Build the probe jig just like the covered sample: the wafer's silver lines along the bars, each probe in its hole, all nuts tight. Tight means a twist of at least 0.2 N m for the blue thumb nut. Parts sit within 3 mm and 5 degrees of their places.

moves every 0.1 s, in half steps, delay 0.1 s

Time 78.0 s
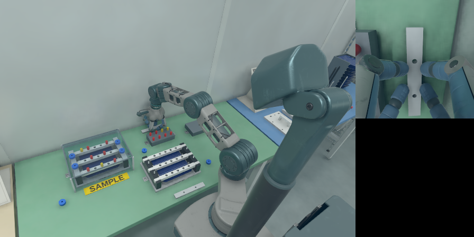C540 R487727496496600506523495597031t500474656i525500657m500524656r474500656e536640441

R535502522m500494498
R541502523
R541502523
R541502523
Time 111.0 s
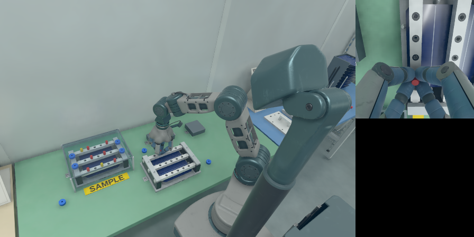C540 R500710436500600499475499403008t500488657i513500657m500514658r487500657e557611408

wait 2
R500500500
hold
Rt500502499i496500498m500496498r504500498
Rt500499500i501500500m500501500r499500500
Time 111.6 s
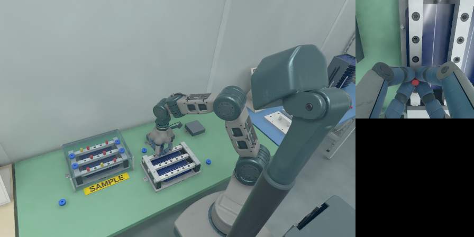C540 R500711436499600499475499403008t500488657i513500657m500514658r486500657e557612408

Rt500498500i502500500m500502500r498500500
Rt500496500i504500500m500504500r496500500
Rt500494500i506500500m500505500r494500500
Ri504500500m500503500r496500500
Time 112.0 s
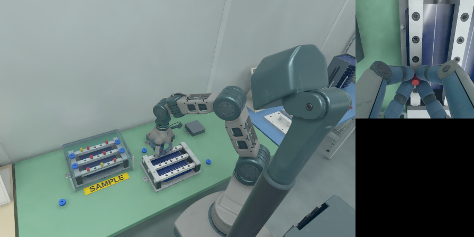C540 R500711436499600499475499403014t500484658i516500658m500517658r484500657e557612408

R500490500
R500470500
R499450504
R499440510
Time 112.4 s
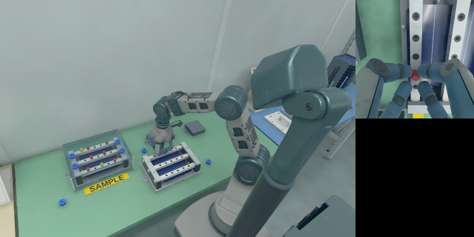C540 R500707436499600499475499403020t500480658i519500658m500520658r480500658e558611407

R498452534e507502509
R493478571e490518530
R490504602
R490520616
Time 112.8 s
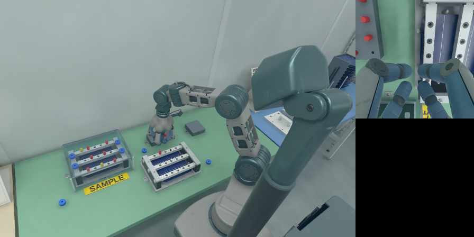C540 R499699446499600499475499403020t500480658i520500658m500520658r480500658e559611410

R491532610502500500500
R492542598
R493552569
R496562537
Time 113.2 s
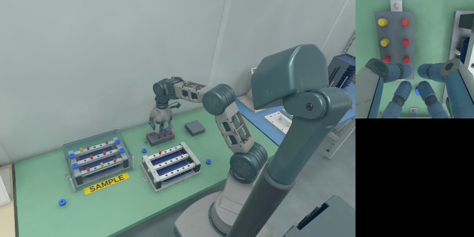C540 R497708469500600499475499403020t500480658i520500658m500520658r480500658e549621425

R499560512
R500552502
R500536500502500500500
R500518498
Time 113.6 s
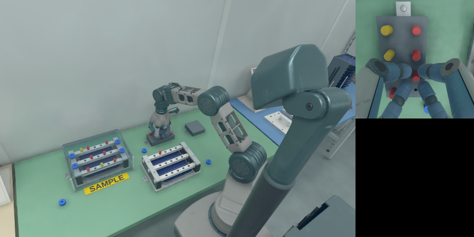C540 R497718471500600499475499403020t500480658i520500658m500520658r480500658e547625427

R500504498
hold
hold
Rt500505500i495500500m500494500r505500500
hold
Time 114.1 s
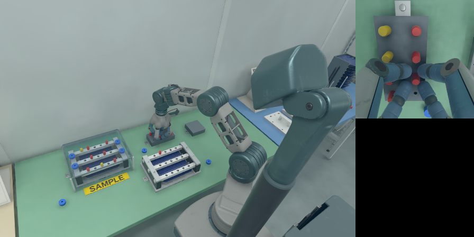C540 R497719471500600500475500403020t500480658i520500658m500520658r480500658e547625427

Rt500506500i495500500m500494500r505500500
Rt500506500i495500500m500494500r505500500
Rt500504500i494500500m500499500r505500500
Rt500500499i499500499m500499499r503500500
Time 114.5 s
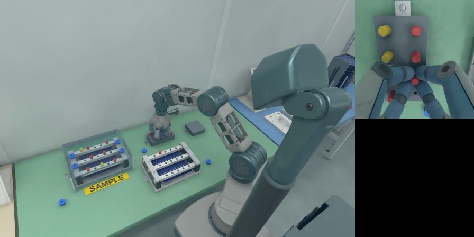C540 R497719471500600500475500403009t500486658i515500658m500514659r486500658e547625427

Rt500504497i494500496m500492496r505500497
Rt500507496i491500494m500488494r508500495
R500498500i491500495m500489495
R500482500
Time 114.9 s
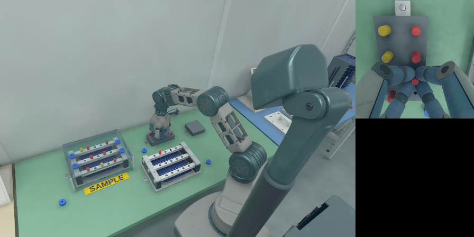C540 R497719471500600500475500403007t500487658i514500657m500513658r487500658e547625427

R500464500i492500496e511494493
R502450498
R509444493
R525444475
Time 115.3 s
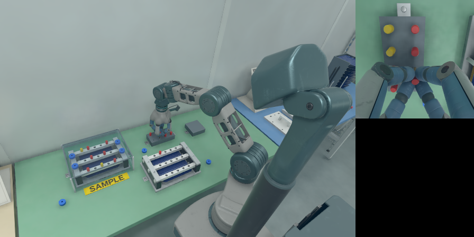C540 R497711470500600500475500403007t500487657i514500657m500513658r487500657e548624426

R544446452
R564454432
R573466422
R573480422
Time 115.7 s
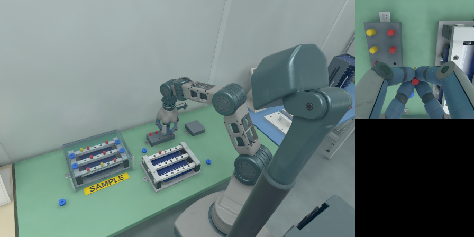C540 R507701459499600500475500403007t500487657i514500657m500513658r487500657e558615417

R566492429
R545514454
R522530479
R505526495
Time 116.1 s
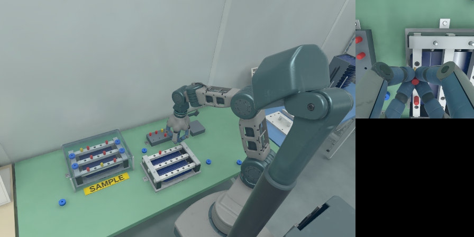C540 R519701447499600500475500403007t500487657i514500657m500513658r487500657e571608406

hold
R500500498
hold
hold
R500506500498500502500
